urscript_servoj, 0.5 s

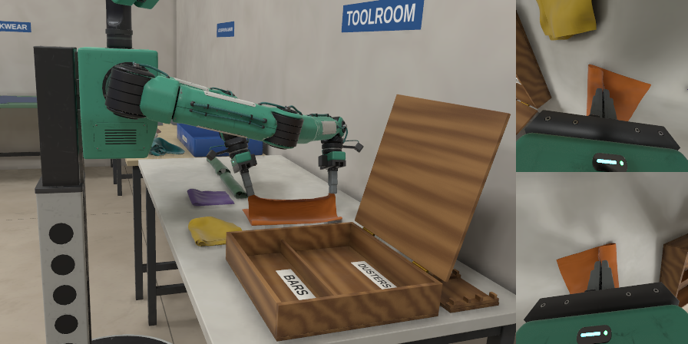R joints 77 6 -86 53 67 -101 -132, 718 -90 937, -6 -34 -94, -2 -94 35, 2. L joints 75 20 -98 119 53 -68 103, 440 -74 938, 22 -35 -91, 8 94 -34, 1. Torso joints 703. Base. Camera 31 -1516 1378, 28 93 -24, 96 -28 4
servoj([1.3486, 0.1101, -1.5065, 0.9251, 1.1743, -1.7674, -2.2960]) # right
rq_move(251) # right
servoj([1.3130, 0.3412, -1.7102, 2.0750, 0.9285, -1.1899, 1.7928]) # left
rq_move(252) # left
set_torso([0.703])
set_base([0.000, 0.000, 0.0000])

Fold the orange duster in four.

servoj([1.3200, -0.0267, -1.5480, 0.7471, 1.1279, -1.7474, -2.3178]) # right
rq_move(248) # right
servoj([1.2421, 0.4603, -1.7330, 2.1011, 0.8470, -1.0708, 1.7401]) # left
rq_move(255) # left
set_base([0.000, 0.000, 0.0002])
